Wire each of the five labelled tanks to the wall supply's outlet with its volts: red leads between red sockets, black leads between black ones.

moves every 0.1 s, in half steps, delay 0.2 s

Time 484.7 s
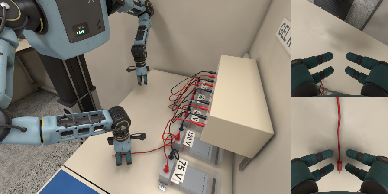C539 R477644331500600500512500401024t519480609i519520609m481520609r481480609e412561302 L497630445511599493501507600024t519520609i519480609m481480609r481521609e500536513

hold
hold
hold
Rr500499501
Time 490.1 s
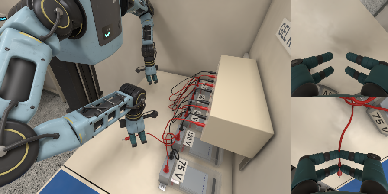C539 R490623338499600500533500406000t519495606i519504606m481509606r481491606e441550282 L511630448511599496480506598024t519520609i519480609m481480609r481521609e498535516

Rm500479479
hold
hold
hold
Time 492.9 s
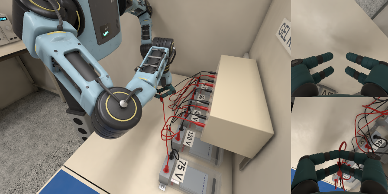C539 R517598375500600502598499520000t519495606i519504606m481509607r481491607e484554304 L509630449512599495481507598024t519520609i519480609m481480609r481521609e498535516

R567480514498410499500
R582490506497412498500
R598504495497422498500
R611514487497434498500
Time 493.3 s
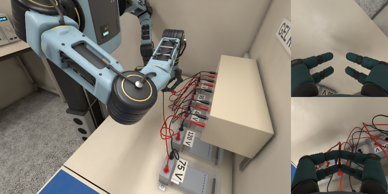C539 R527594379500600501574499568000t519495606i519504606m481509607r481491607e492548310 L509630449512599495481507598024t519520609i519480609m481480609r481521609e498535516

R605520478500458497500
R592518476500478497500
R557512480
R527504487
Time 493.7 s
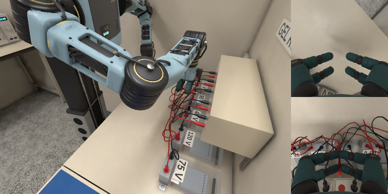C539 R545596377500600500545500589000t519495606i519504606m481509607r481491607e498543316 L509630449512599495481507598024t519520609i519480609m481480609r481521609e498535516

hold
hold
hold
R498500499
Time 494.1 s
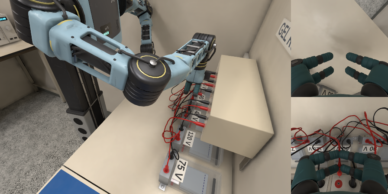C539 R551597376501600500544500590000t519495606i519504606m481509607r481491607e500542318 L509630449512599495481507598024t519520609i519480609m481480609r481521609e498535516

hold
hold
hold
hold
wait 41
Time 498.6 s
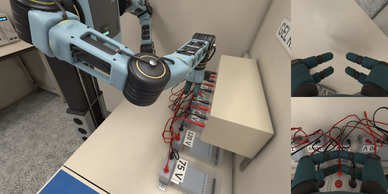C539 R551598376501600500544500590000t519495606i519504606m481509607r481491607e500542318 L509630449512599495481507598024t519520609i519480609m481480609r481521609e498535516

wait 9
R498498496
R504496491
R513494485
R520494483
R522496484
R519498487
R514498491
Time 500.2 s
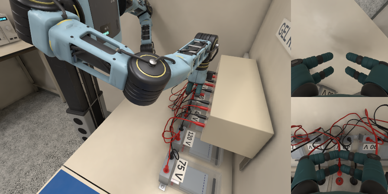C539 R552597374501600500544500590000t519495606i519504606m481509607r481491607e500542318 L509630449512599495481507598024t519520609i519480609m481480609r481521609e498535516

R508498493
hold
hold
hold
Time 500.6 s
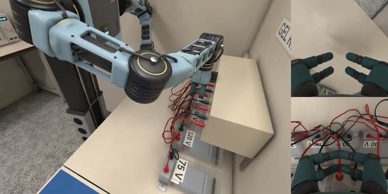C539 R556597372501600500544500590000t519495606i519504606m481509607r481491607e501541319 L509630449512599495481507598024t519520609i519480609m481480609r481521609e498535516

hold
R508500493
R515500489
R521500485
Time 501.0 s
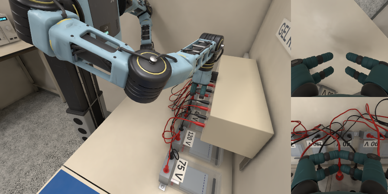C539 R556597372501600499544500590000t519495606i519504606m481509607r481491607e501541319 L509630449512599495481507598024t519520609i519480609m481480609r481521609e498536516

R522500487
R521502485
hold
R513502489
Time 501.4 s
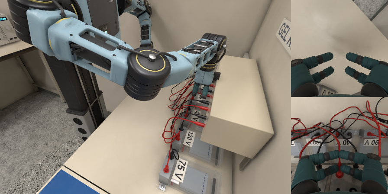C539 R558597371501600499544500590000t519495606i519504606m481509607r481491607e501540320 L508630449512599495481507598024t519520609i519480609m481480609r481521609e498536516

hold
hold
R505500494t500512490i500483482m500481481r500519481
R501500496t500502497i500494493m500491492r500509492
R500500497t500490502i500509501m500505500r500495500
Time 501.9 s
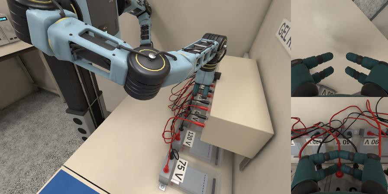C539 R558597371502600499544500590000t519495606i519504606m481509607r481491607e501540320 L508630449512599495481507598024t519520609i519480609m481480609r481521609e498536516

Rt500485503i500515503m500511502r500489502
Rt500485503i500517503m500512503r500488503
Rm500512503r500490503
Rt500497500i500505501m500505501r500496501
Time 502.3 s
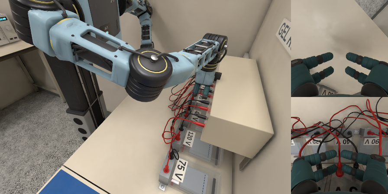C539 R559597371501600499544500590012t519485608i519513608m481514607r481485607e501540320 L509630448512599495481507598024t519520609i519480609m481480609r481521609e498536516

Rt500501500
R494496501i500499500m500501501r500501500
R490478503m500500501e505486496
R480460507
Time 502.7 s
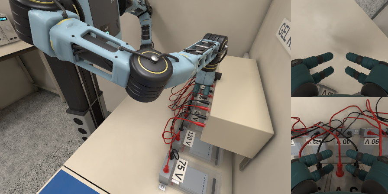C539 R559597371501600500544500590026t519479609i519521609m481521609r481479609e501540320 L509630448512599495481507598024t519520609i519480609m481480609r481521609e498535516

R450448521m500499500
R418448537
R387462553
R367476563
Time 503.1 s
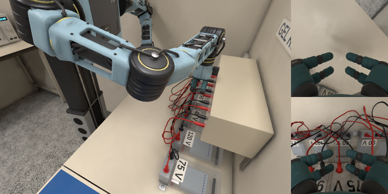C539 R554591373502600499544500590024t519480609i519520609m481521609r481480609e501538318 L509630449512599495481507598024t519520609i519480609m481480609r481521609e498536516

R356490568
R354498571e496522512
R354500571e506506519
R355502569e512500531
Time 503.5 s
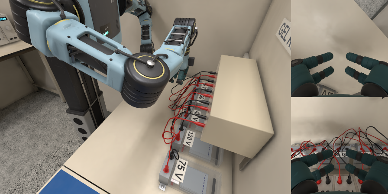C539 R535587382502600499544500590024t519480609i519520609m481521609r481480609e499541315 L509630449512599495481507598024t519520609i519480609m481480609r481521609e498535516

R355500569e522486541
R357500566e523490554
R372500560e519498561
R392500550e515498561
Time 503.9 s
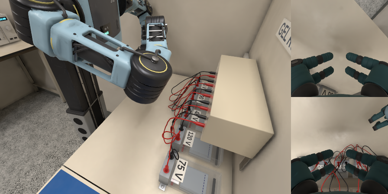C539 R508587396502600499544500590024t519480609i519520609m481521609r481480609e501541320 L509630449512599495481507598024t519520609i519480609m481480609r481521609e498536516

R429500532e511496543
R462500514
hold
hold
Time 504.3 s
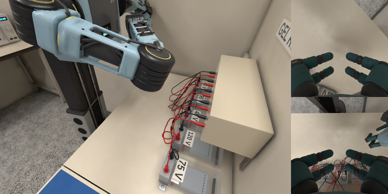C539 R491587404502600499544500590024t519480609i519520609m481521609r481480609e504540329 L509630449512599495481507598024t519520609i519480609m481480609r481521609e498536516

hold
hold
hold
hold
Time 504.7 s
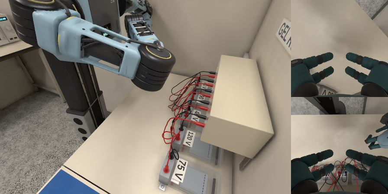C539 R491587404501600500544500590024t519480609i519520609m481521609r481480609e504540330 L509630448512599495481507598024t519520609i519480609m481480609r481521609e498536516

hold
hold
hold
hold
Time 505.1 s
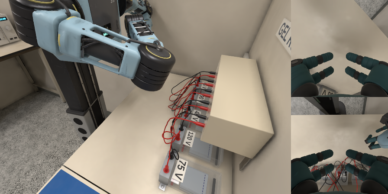C539 R491587404501600500544500590024t519480609i519520609m481521609r481480609e504540330 L509630449512599495481507598024t519520609i519480609m481480609r481521609e498536516

hold
hold
hold
hold
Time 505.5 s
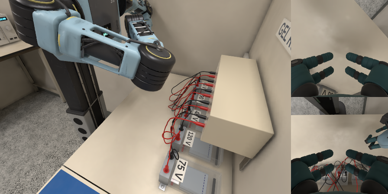C539 R491587404501600500544500590024t519480609i519520609m481521609r481480609e504540330 L509630449512599495481507598024t519520609i519480609m481480609r481521609e498536516

done
